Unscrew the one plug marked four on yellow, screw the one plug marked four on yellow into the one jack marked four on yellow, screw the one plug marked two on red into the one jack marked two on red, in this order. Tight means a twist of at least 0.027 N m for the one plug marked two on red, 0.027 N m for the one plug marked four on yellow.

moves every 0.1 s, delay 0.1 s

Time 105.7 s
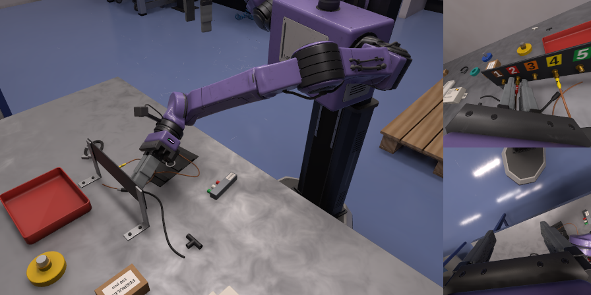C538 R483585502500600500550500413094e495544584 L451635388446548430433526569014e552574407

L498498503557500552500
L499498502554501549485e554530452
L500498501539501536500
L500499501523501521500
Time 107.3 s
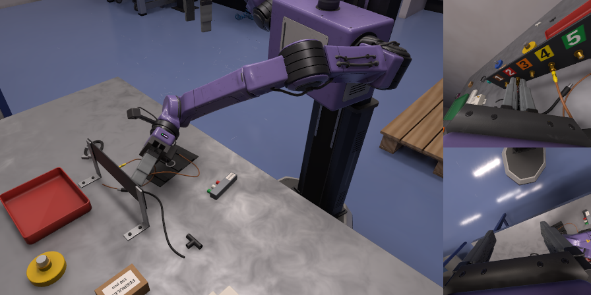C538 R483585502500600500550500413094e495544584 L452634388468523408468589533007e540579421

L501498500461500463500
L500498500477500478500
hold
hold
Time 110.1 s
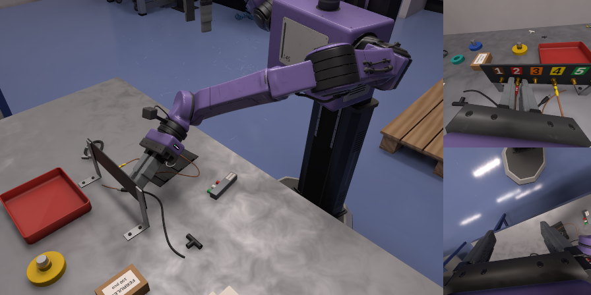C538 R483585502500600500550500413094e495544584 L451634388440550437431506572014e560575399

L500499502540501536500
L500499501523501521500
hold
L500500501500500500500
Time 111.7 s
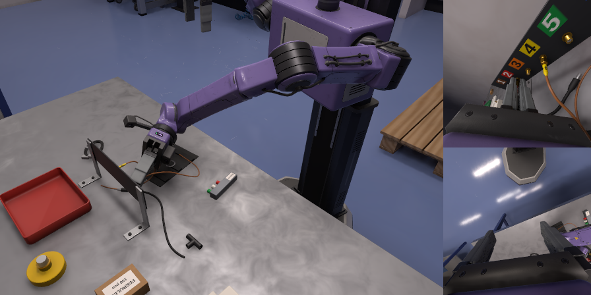C538 R483586502500600500550500413094e495544584 L452633387471509405487598513007e537584427

hold
hold
hold
hold
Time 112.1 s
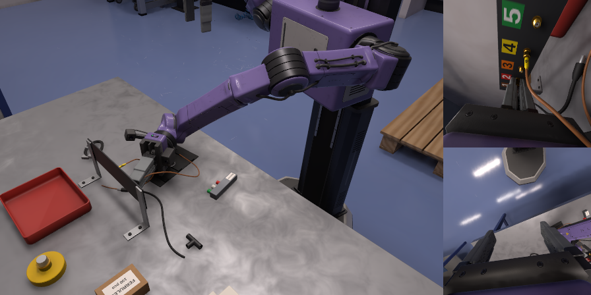C538 R483586502500600500550500413094e495544584 L452633387471500404500600500007e536586428

L501499500500499500510
L501499500500499500507
hold
hold
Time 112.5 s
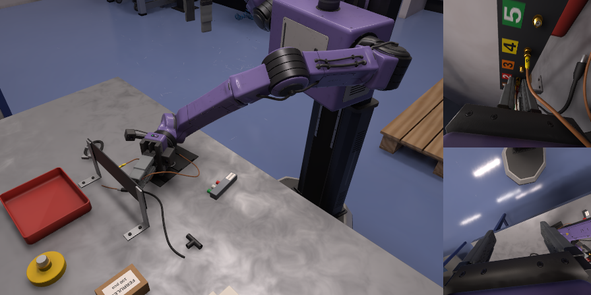C538 R483585502499600500550500413094e495544584 L452633387472500404500600500014e536586429

L500501500509500508500
L500502499525500524500e510481484
L500502500541500538500
L500502501550500547500e527466461
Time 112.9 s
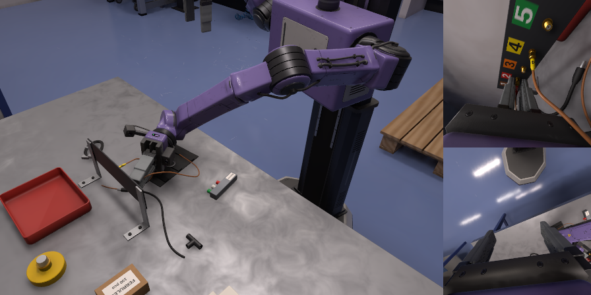C538 R483585502500600500550500413094e495544584 L452634387471514405481596520014e538582425

L499501502554500551500
L498501502556500552500e542476447
L498500502557500552500
L498500503557500552500e553498442
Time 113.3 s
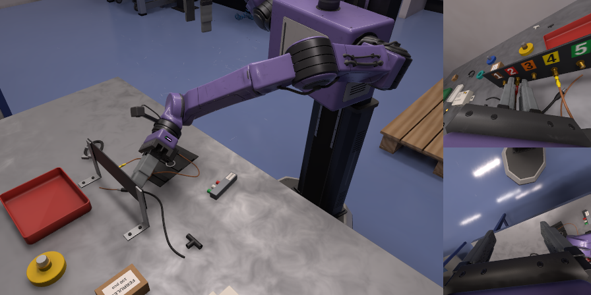C538 R483585502500600500550500413094e495544584 L451634387453544423438546564014e550573410

L498499503557500553500
L498499503557501553500e557525446
L499498502547501544485
L500499501531501528500
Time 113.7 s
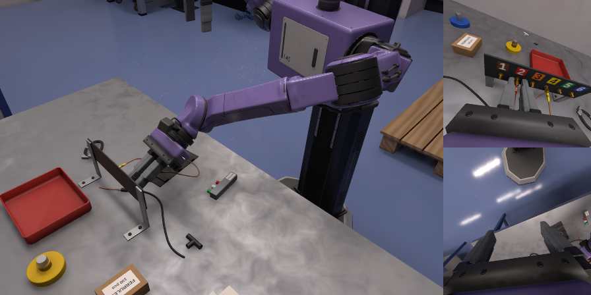C538 R483585502500600500550500413094e495544584 L451634388426547452434466568008e567578394

L500499501515501514500
hold
L500500501492500493500
L501501500475500477500e475480521
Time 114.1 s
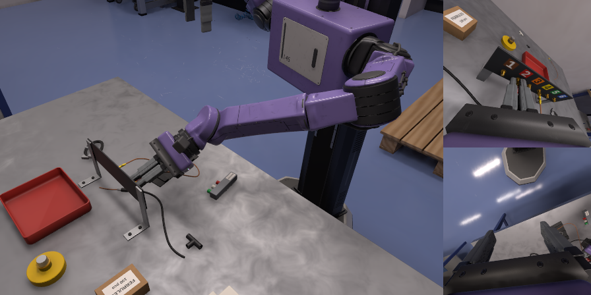C538 R483585502500600500550500413094e495544584 L451634388421544458439452563007e570580391

L501501499459500462500e460472536
L502501499449501452500
L502500499445501448500e447486553
L502500498444501447500
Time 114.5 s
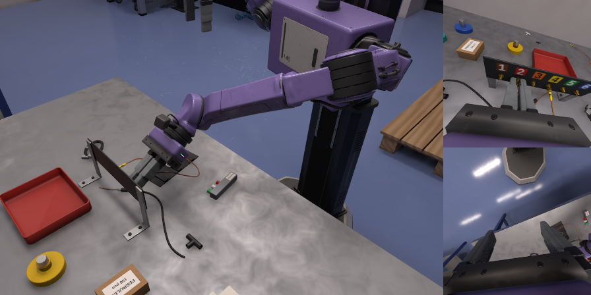C538 R483585502499600500550500413094e495544584 L451634388443549434431515571007e556572404

L502499498444501447500e451512556
L502498498444501446500
L501498499443501446500e463532549
L501497499443501446500
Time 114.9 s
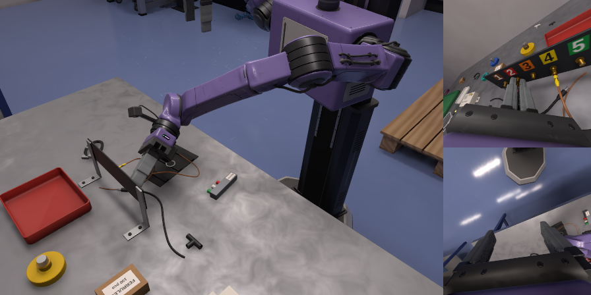C538 R483585502500600500550500413094e495544584 L452634387468523408468589533007e541577421

L501497500453501455500
L500498500469500470500
hold
hold
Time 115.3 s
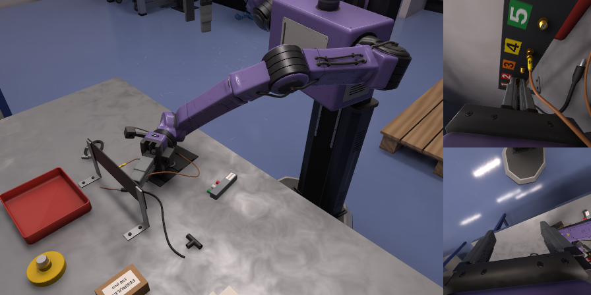C538 R483585502500600500550500413094e495544584 L452633387472501404498600501007e536585429

L501499500
hold
hold
L501499500500500500510
L501499500500500500507
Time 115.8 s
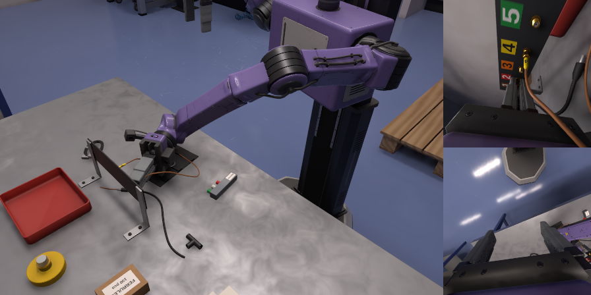C538 R483585502500600500550500413094e495544584 L452633387472500404500600500009e536585430

hold
hold
L500501500509500509500e504494493
L500502500525500524500
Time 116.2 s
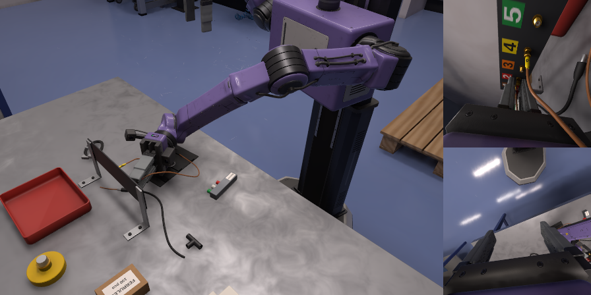C538 R483585502500600500550500413094e495544584 L452633387472500404500600500014e536585429

L500502500541500538500e518472470
L500502500551500547500
L499501501555500551500e535468452
L498501502556500552500
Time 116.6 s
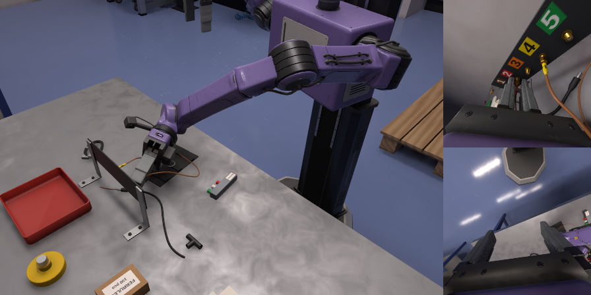C538 R483585502500600500550500413094e495544584 L452634387466527410463584539014e543576419

L498500503557500552500e548484444
L498500503557500552500
L498499503557500552500e556509443
L498498503557501553500
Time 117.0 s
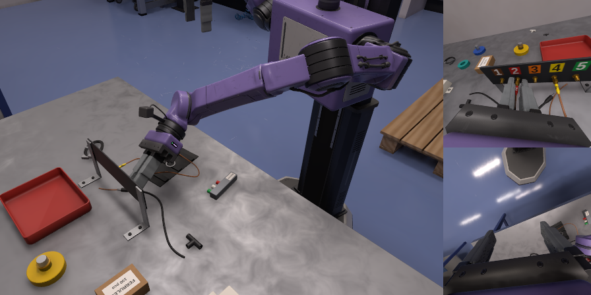C538 R483585502500600500550500413094e495544584 L451634388443549434431517571014e558572402

L499499502548501544485
L500499501532501529500
hold
hold
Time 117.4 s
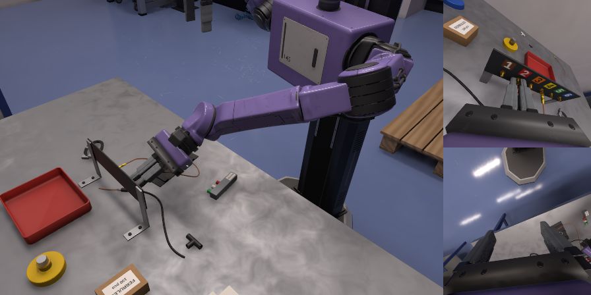C538 R483585501500600500550500413094e495544584 L451634388421544457439453563007e570579392

L500500501492500493500e494495505
L500501500474500477500
L501501499458500462500e459473537
L502501499449501452500
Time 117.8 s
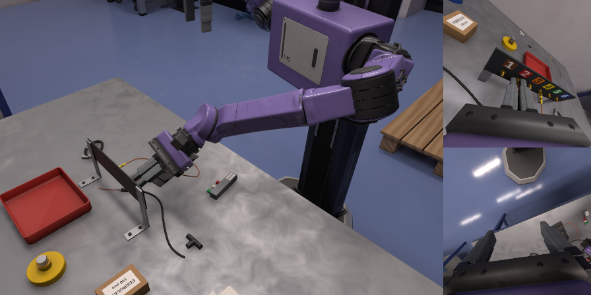C538 R483585501499600500550500413094e495544584 L451634388426547452434466568007e564575396

L502500499445501448500e448486554
L502500498444501447500
L502499498444501447500e452514555
L502499498444501446500
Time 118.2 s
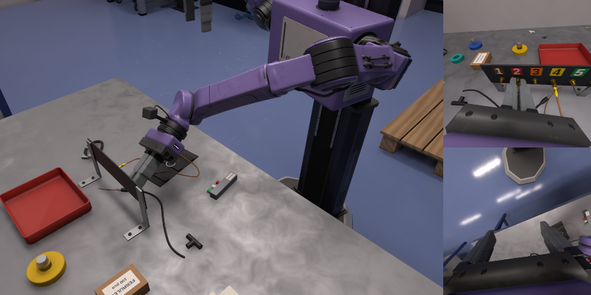C538 R483585502500600500550500413094e495544584 L451634388453544423437545564007e548572413

L501498498444501446500e463533548
L501498499444501446500
L501497500453500455500
L501498500469500471500
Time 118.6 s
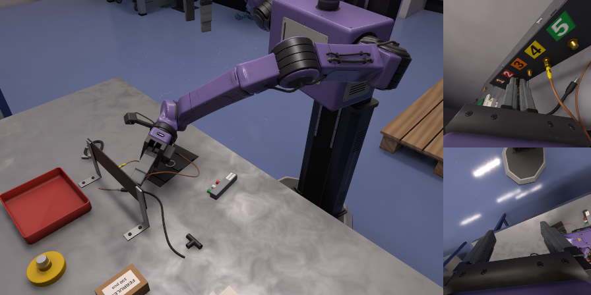C538 R483585502500600500550500413094e495544584 L452633387470513405481596519007e537582428

hold
hold
L501499500
hold
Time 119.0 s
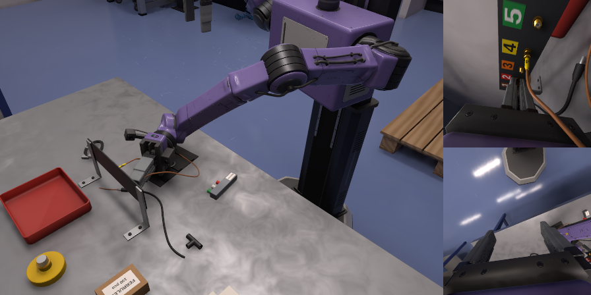C538 R483585502500600500550500413094e495544584 L452633387471500404499600501007e536585430

hold
L501499500500499499510
L501499500500499499507
hold
L500500500500500500500
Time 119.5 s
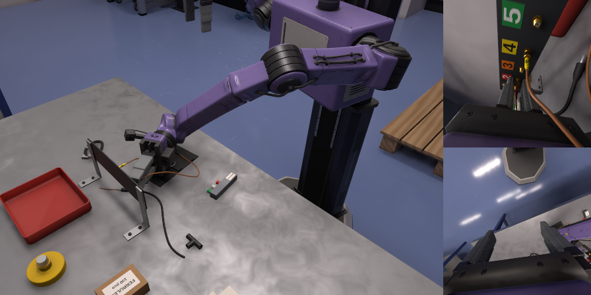C538 R483585502500600500550500413094e495544584 L452633387472500404500600500014e535585430

L500501500509500509500e504495492
L500502500525500524500
L500502500541500538500e518471470
L500501500550500547500
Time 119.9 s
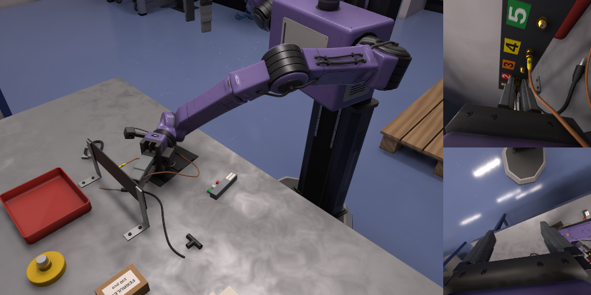C538 R483586502500600500550500413094e495544584 L452634387471510405487598514014e538581426

L499501501555500551500e535466453
L498500502556500552500
L498500503557500553500e547483444
L498500503557500553500
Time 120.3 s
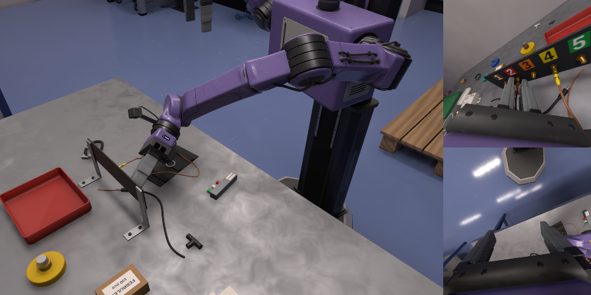C538 R483585502500600500550500413094e495544584 L451634387456541420442555560014e549571412

L498499503557500553500e555509442
L498499503557501552500
L499499503547501543485
L500499501531501528500
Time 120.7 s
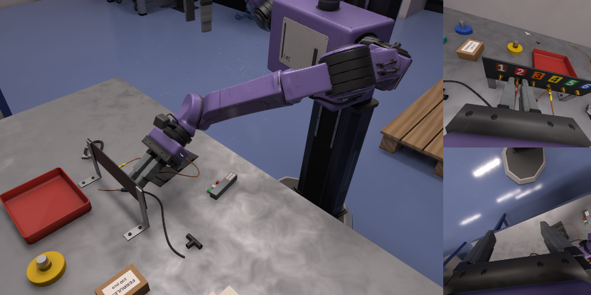C538 R483585502500600500550500413094e495544584 L451634388429548449433475569014e566575395

hold
hold
L500500501492500493500e493496505
L500501501475500477500
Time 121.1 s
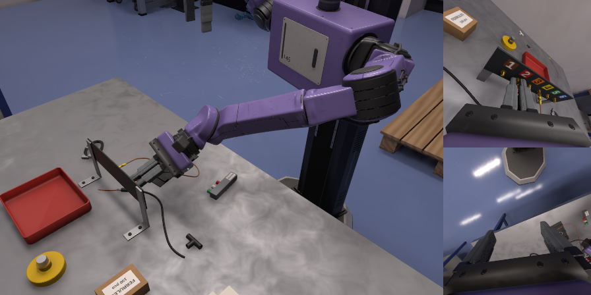C538 R483585502500600500550500413094e495544584 L451634388421544458440450562007e569578392

L501501500459500462500e460473538
L501501499449501452500
L502500499445501448500e448487555
L502500499444502447500
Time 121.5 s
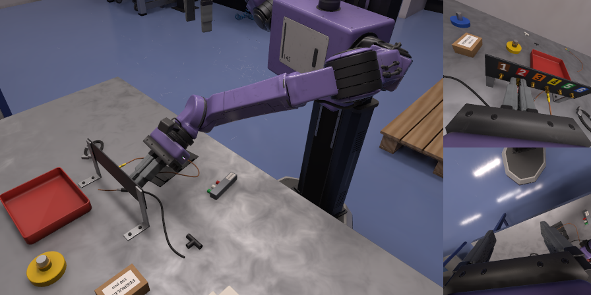C538 R483585502499600500550500413094e495544584 L451634388440550438430504571007e555570405

L502499498444502447500e452514555
L502499499444501446500
L502498499444501446500e463533548
L501497499444500446500
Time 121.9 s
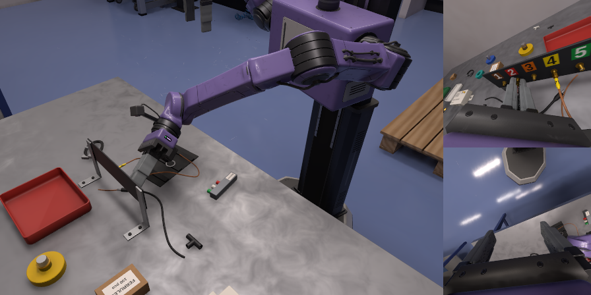C538 R483585502500600500550500413094e496544584 L451634387464531412455577546007e541576422

L501497500453500455500
L501498500469500470500
hold
hold
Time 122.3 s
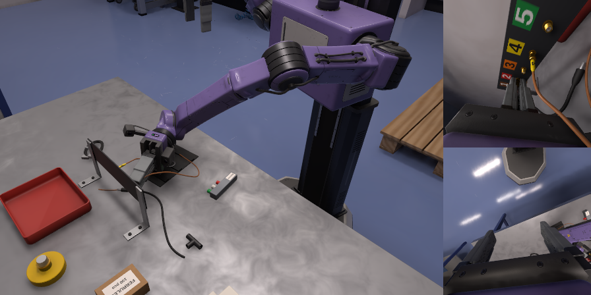C538 R483585502500600500550500413094e495544584 L451633387472501404498600502007e535585431

L501499500498500498500
hold
hold
L501499500500500500510
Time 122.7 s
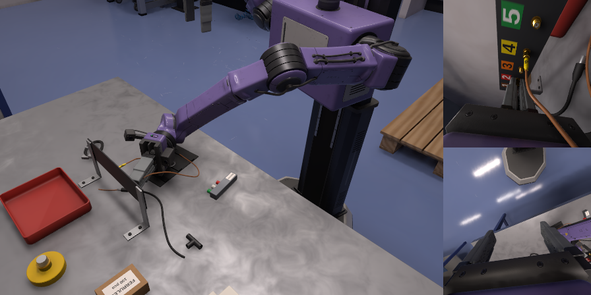C538 R483585502500600500550500413094e495544584 L451633387472500404500600500007e535585431

L501499500500500500507
hold
hold
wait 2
L500500500509500509500e503496492
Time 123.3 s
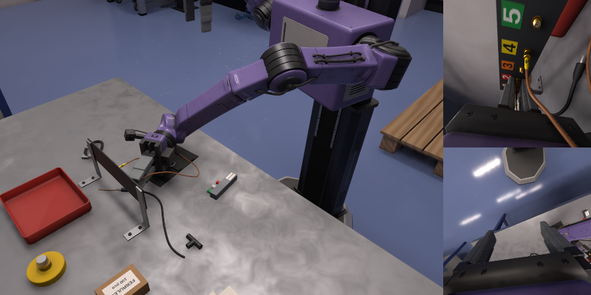C538 R483585502500600500550500413094e495544584 L452633387472500404500600500014e535585431

L500502500525500524500
L500502500541500538500e517471471
L499502501551500547500
L499501502555500551500e534466454
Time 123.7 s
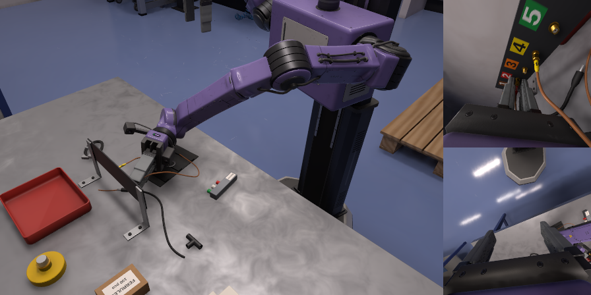C538 R483586502500600500550500413094e495544584 L452634387469518407475593526014e540578424

L498500502556500552500
L498501503557500552500e547482444
L498500503557500552500
L498500503557500552500e555508441
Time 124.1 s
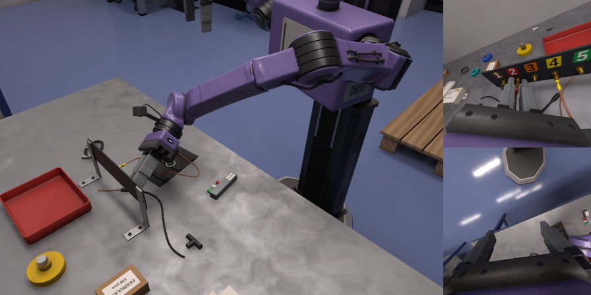C538 R483585502500600500550500413094e495544584 L451634388450546427435537567014e553570408

L498499503557501552500
L499499502548501544485
L500499501531501529500
L500499502
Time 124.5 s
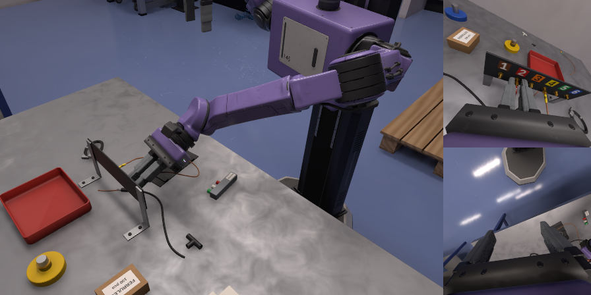C538 R483585501499600500550500414094e495544584 L451634388424546454436460566007e568577393

hold
L500500502492500492500e494494506
L501501501475500476500
L501501500459500462500e460473539
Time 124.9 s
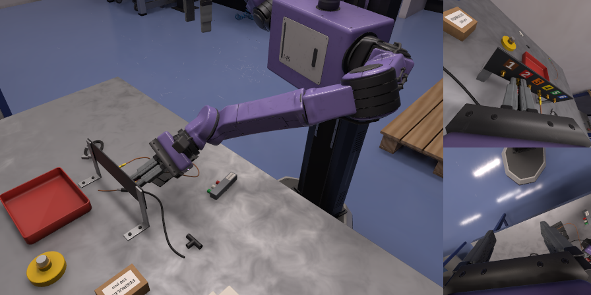C538 R483585501500600500550500413094e495544584 L451634388422545456438455564007e567576394

L502501500449501452500
L502500499445501448500e448487556
L502500499444501447500
L502499499444501447500e452515556
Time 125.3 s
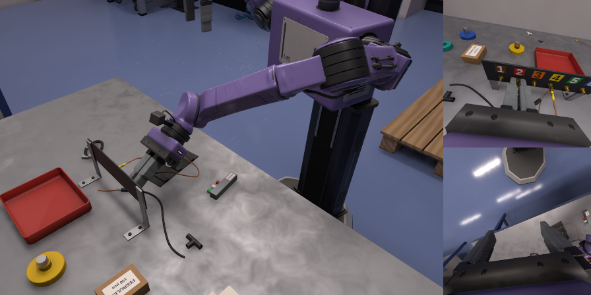C538 R483585502500600500550500413094e495544584 L451634388447548430432525569007e551570411

L502499499444501446500
L502498499444501446500e463535548
L501497499444501446500
L501497500453501455500
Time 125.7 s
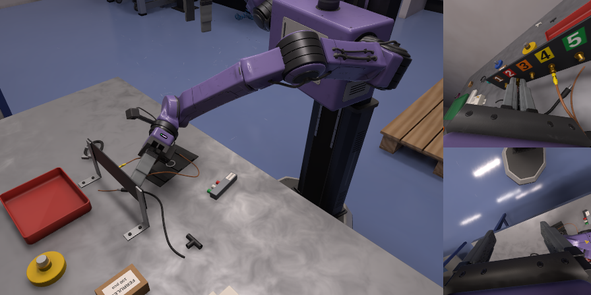C538 R483585502500600500550500413094e495544584 L451634387468522408467589533007e538579426

L501498501469500470500
hold
hold
hold
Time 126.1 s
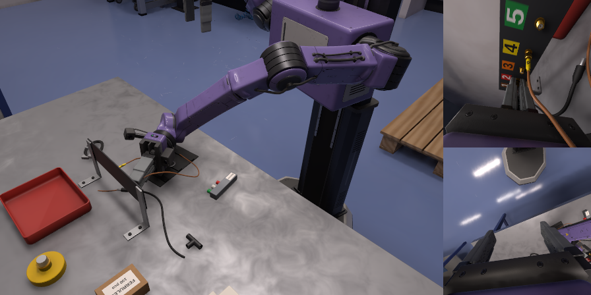C538 R483585502500600500550500413094e495544584 L451633387472500404499600500007e535584432

hold
L501499500500500500510
L501499500500500500507
L501499500503500503500e501499496
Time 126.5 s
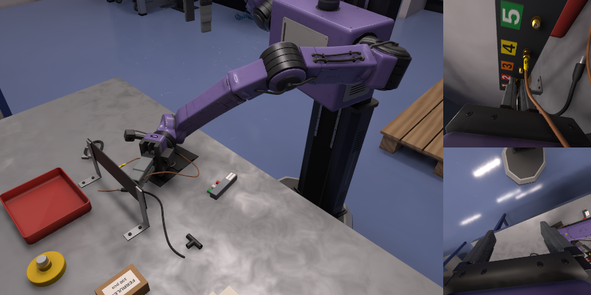C538 R483585502500600500550500413094e495544584 L452633387472500404500600500017e535584432

L500501500517500516500
L500502500533500531500e514475477
L500502500547500543500
L500501501553500549500e531462457
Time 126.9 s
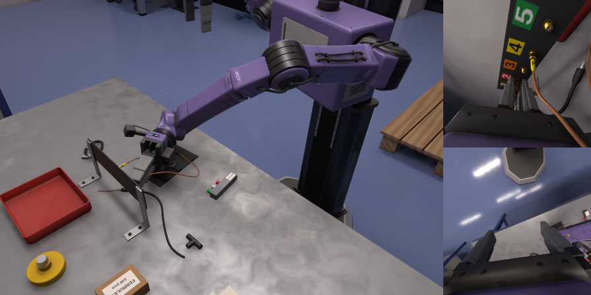C538 R483586502500600500550500413094e495544584 L452634387470513405481596519014e538579426

L499501502556500551500e538467451
L498501503557500552500
L497501503557500552500e549487443
L497500503557500552500
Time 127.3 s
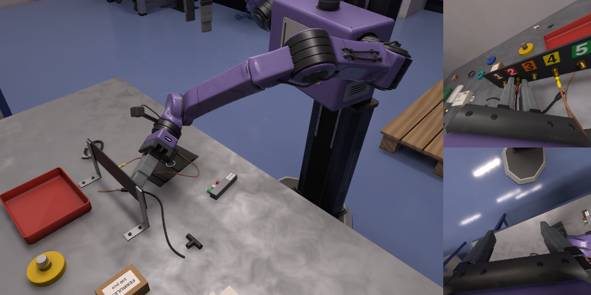C538 R483585502500600500550500413094e495544584 L451634387453544423439546564014e551569411

L498499503557500552500e555516441
L499499503554501550485
L500499502540501537500
hold
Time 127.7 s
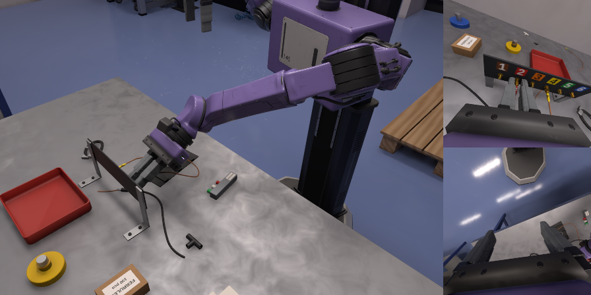C538 R483585502500600500550500414094e495544584 L451634388426547452435466568008e567575394

hold
L500499501500500499500
L500500501484500485500e484485515
L501500500467500469500
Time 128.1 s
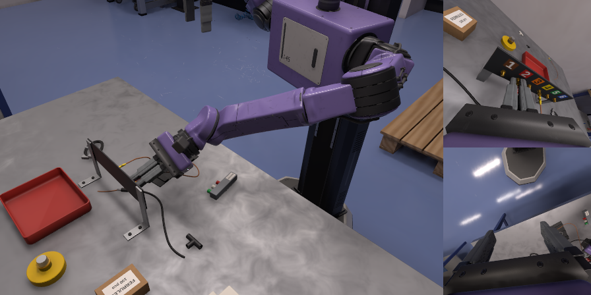C538 R483585502500600500550500413094e495544584 L451634388421544458439452563007e568576393

L501501499452500456500e454473547
L502500499446501450500
L502500499444501448500e448496557
L502499499444502447500
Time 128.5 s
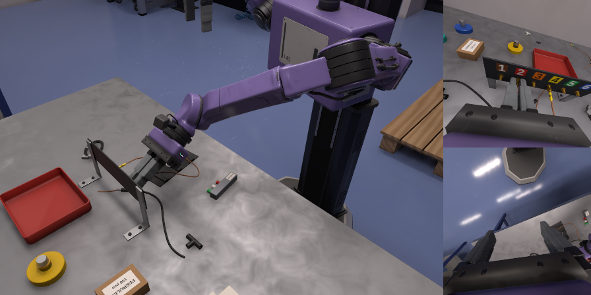C538 R483585502500600500550500413094e495544584 L451634388443549434431515571007e553569409

L502498499444502446500e454521555
L501498499444501446500
L501497499443501446500e467540544
L501497500446501449500
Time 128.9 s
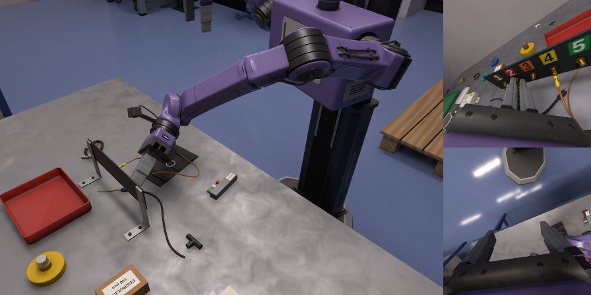C538 R483586502500600500550500413094e495544584 L451634387467528410461583540007e539577425

L500497500460501463500
L500498501477500478500
hold
hold
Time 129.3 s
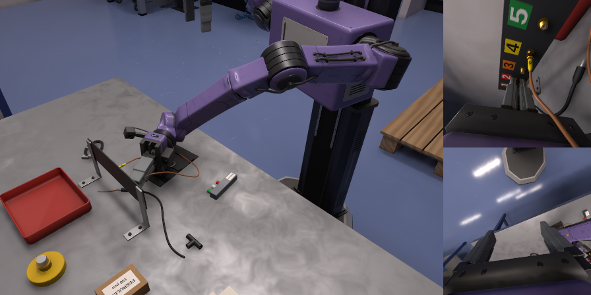C538 R483585502500600500550500413094e495544584 L451633387472501404498600501007e535584432

hold
hold
hold
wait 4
L501499501500500500510
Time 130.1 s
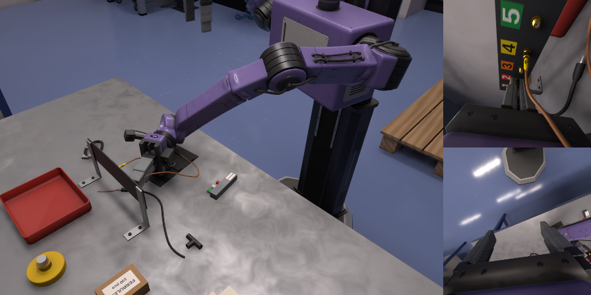C538 R483585502500600500550500413094e495544584 L451633387472500404500600500007e535585432

L501499501500500500507
hold
hold
L500501500509500509500
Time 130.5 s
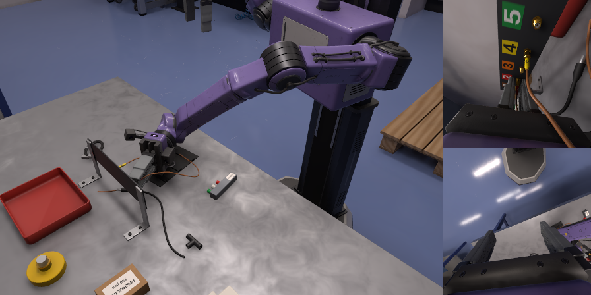C538 R483585502500600500550500413094e495544584 L452633388472500404500600500014e535584432

L500501499525500524500e509480485
L500502500541500538500
L500502501551500547500e527462461
L499502502555500551500
